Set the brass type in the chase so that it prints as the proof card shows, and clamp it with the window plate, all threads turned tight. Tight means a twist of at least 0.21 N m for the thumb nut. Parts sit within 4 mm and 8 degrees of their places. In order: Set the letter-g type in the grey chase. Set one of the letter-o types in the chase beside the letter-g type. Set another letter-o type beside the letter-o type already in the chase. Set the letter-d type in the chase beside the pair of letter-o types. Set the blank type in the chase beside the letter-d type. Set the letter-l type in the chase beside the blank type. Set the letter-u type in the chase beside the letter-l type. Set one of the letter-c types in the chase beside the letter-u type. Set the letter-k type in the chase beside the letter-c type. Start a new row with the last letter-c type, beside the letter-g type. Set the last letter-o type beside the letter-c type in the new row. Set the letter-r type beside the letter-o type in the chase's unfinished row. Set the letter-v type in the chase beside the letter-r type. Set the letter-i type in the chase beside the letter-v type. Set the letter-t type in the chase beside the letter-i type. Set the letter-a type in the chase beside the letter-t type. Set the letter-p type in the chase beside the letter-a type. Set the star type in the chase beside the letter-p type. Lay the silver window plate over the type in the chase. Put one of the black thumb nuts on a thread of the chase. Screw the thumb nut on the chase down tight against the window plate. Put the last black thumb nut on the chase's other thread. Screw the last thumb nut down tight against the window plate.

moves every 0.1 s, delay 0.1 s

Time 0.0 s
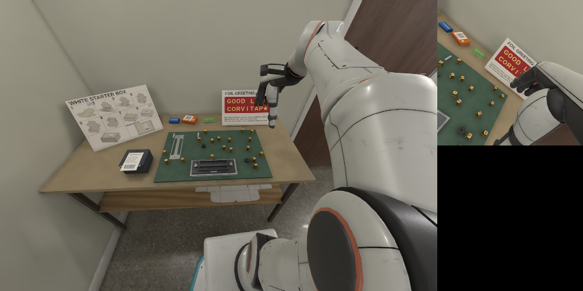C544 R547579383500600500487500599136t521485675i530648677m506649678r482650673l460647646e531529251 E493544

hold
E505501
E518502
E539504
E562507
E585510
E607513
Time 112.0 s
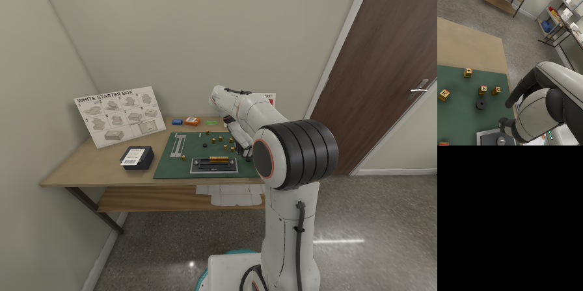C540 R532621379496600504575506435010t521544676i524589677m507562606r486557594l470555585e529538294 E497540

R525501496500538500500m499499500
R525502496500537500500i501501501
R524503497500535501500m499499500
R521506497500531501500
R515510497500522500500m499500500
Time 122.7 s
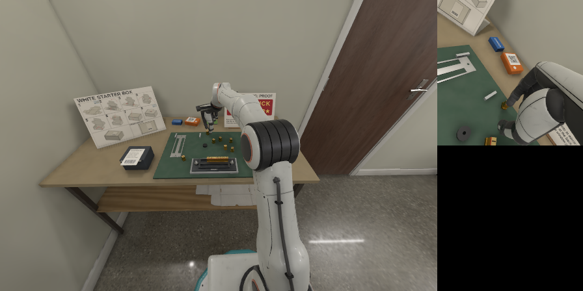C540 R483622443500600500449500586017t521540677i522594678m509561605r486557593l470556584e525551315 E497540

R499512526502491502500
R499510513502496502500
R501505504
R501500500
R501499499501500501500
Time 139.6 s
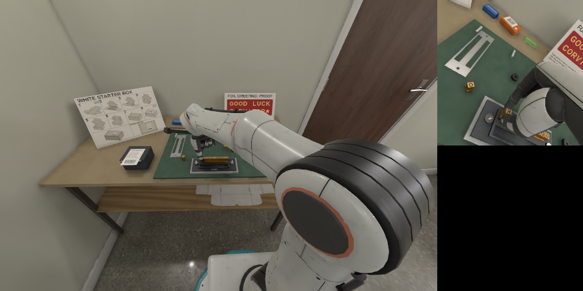C540 R477626383500600491506509599000t519553676i523582678m509564589r486561580l469559573e531531269 E497540

R501502500
R501502500
R501500501
R501500502
hold
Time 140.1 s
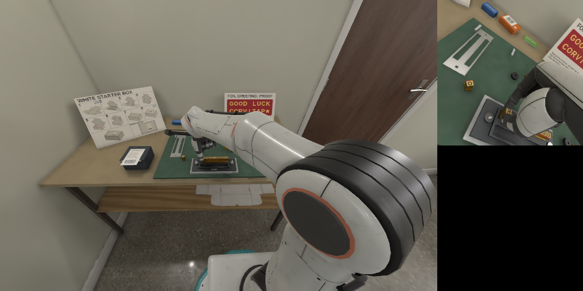C540 R477628383500600491506509599000t519553676i523582678m509564589r486561580l469559573e531531269 E497540

R501500500502500500500
R501501498505500500500
R501502496508500500500
R501502495508500500500
R500501496507500500500
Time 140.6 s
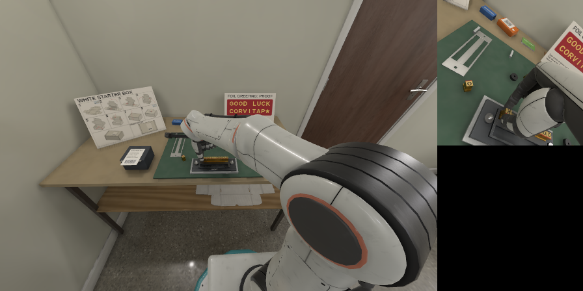C540 R477629383500600499506501600000t519553676i523582678m509564589r486561580l469559573e533531266 E497540

R500501497504500500500
R501501498
hold
hold
hold
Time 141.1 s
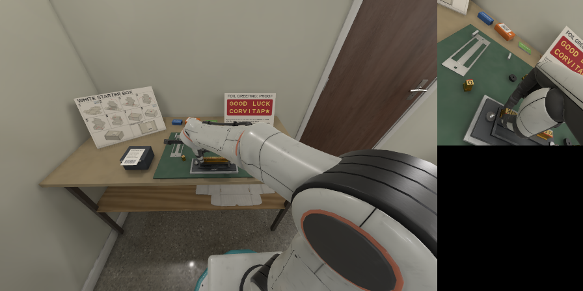C540 R477629382500600504506496600000t519553676i523582678m509564589r486561580l469559573e533530264 E497540

Rt501506498i501493498
Rt500499500i500499500
Ri500501500
Rt500499500i500502500
Rt500499500i499502500
Rt500498500i499503500
Rt501493500i499505500m500498506r500497504l501498503
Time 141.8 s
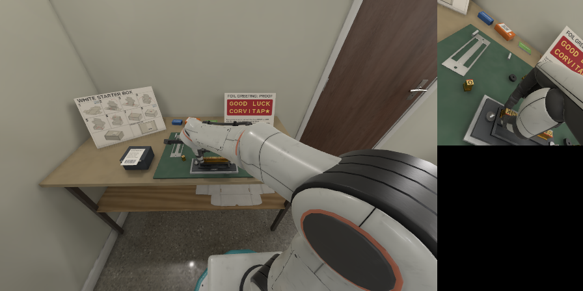C540 R477629382500600503506497600003t518550676i522585678m509564589r486561580l469559573e533531264 E497540

Rt502494500m500499506r500496505l501496505
Rm500499511r500498509l501497508
Rt502499500m499500507r500499506l500500505
Rt501495500i499504500m499500504l501500503
R501497500m500500503r500500503l501500502
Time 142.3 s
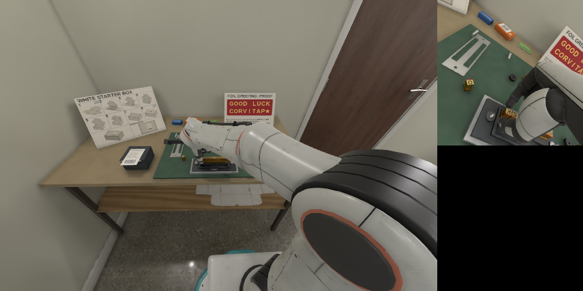C540 R477629382500600503506497600011t521544676i522590678m509562600r486558589l469556580e533531264 E497540

R501492500m500500503r500500503l500500502
R501485499i500502500m500500503r500500503l500500503
R504483503501504500500m500500503r500500503
R510485510501511500500l501500502
R519490520500519500500m500500502
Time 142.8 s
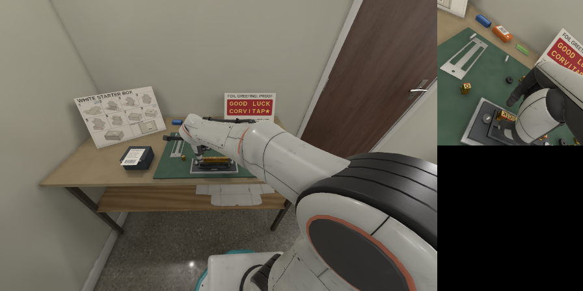C540 R478624383500600504508496600017t521539676i522594678m509562603r486557593l469556584e534530263 E497540

R527494528500527500500
R531497534500532500500
R533498537501534499500
R534499537501535498500
R534500537501535498500
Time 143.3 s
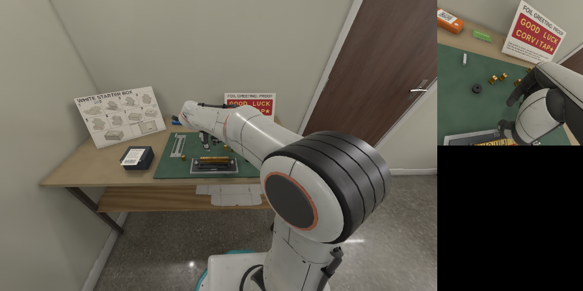C540 R493621400502600504561496579018t521539676i522594678m509562605r486557594l470556585e524534282 E497540

R534500537500535498500
R534500537500535498500
R532502535500533498500
R529505532500529498500
R525507527500524498500
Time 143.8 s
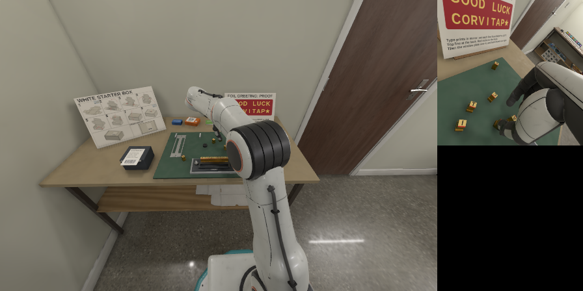C540 R509621418505600502595495532018t521539676i522594678m509562605r486557594l470556585e517546306 E497540

R517511517500517499500
R510512509500510499500
R505507504
hold
hold
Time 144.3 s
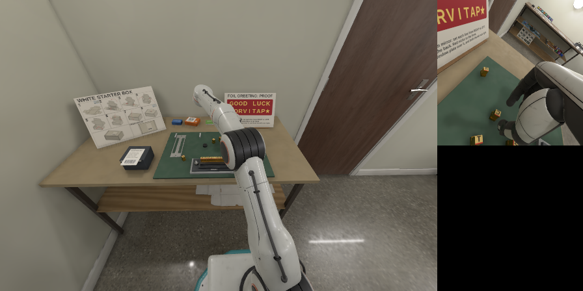C540 R517626426507600500600493505018t521539676i522594678m509562605r486557594l470556585e515560321 E497540

hold
R502504502500499500500
R502509504500498500500
R503512504
R502512502501499500500
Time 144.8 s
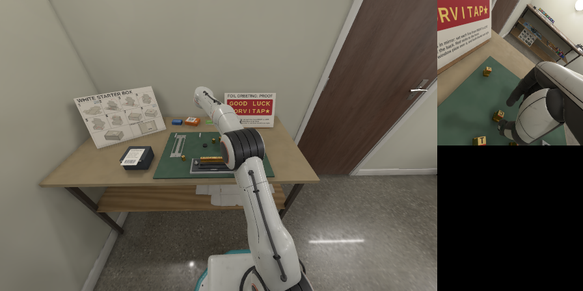C540 R518630428507600500600493507018t521539676i522594678m509562605r486557594l470556585e515562322 E497540

R501511501
R500509500t501502501i500497500
R501504499t500507500i500491500
Rt500511500i501488500
hold
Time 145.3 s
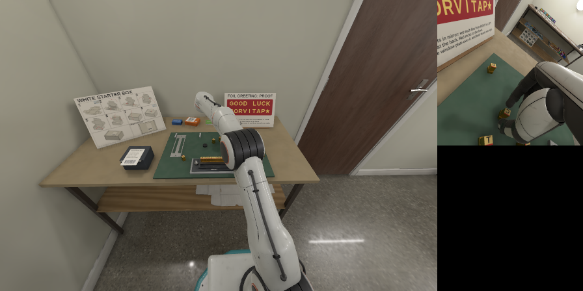C540 R518634428507600501599493507008t521545676i522587678m509562605r486557594l470556585e515562323 E497540

Rt501504499i501496498m500500499r500500499l500500499
Rt500499500i500498500m499500500r500499500l500499500
Rt500501500i500497500
Rt501507498i501492498m500500497r500500498l501500498
Rt501513496i502487495m500500495r500500496l501501496
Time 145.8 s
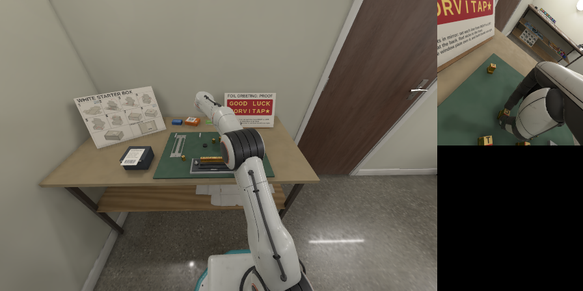C540 R518634428507600501599493507001t521549676i523581678m509562605r486557593l470555584e515562322 E497540

Rt501514496i502487495r500500496
Rm500500495r500500496l501501496
R501498499m500500496r500500496l501501496
R501495499m500500496r500501496
R501485499m500500496r500501496l500501497
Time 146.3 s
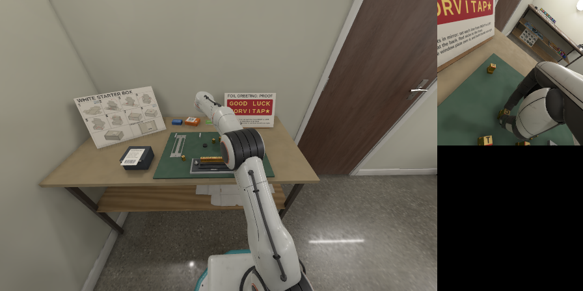C540 R518633428507600500599493507000t521550676i523580677m509563597r486557586l470557578e515561322 E497540

R501476498500499500500m500500496r500501496l500501497
R500471495500496500500m500500496r500501496l500501497
R498473490500493500500m500500496r499501497l500501497
R497479481500487499500
R496487474500482498500m500501496r499502498l500501498
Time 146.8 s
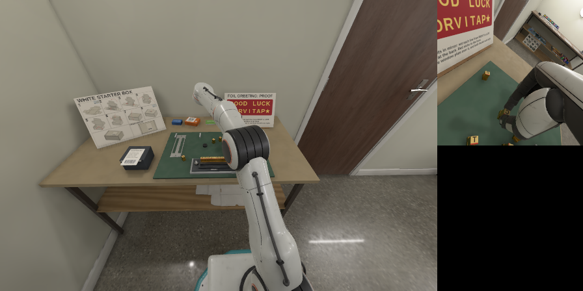C540 R517621424508600501598492519000t521550676i523580677m509563591r486558581l469559573e516553314 E497540

R495490470501479498500
R494494467501476498500
R494497465501474499500r500502499
R494499462502473499500
R494499461502472499500
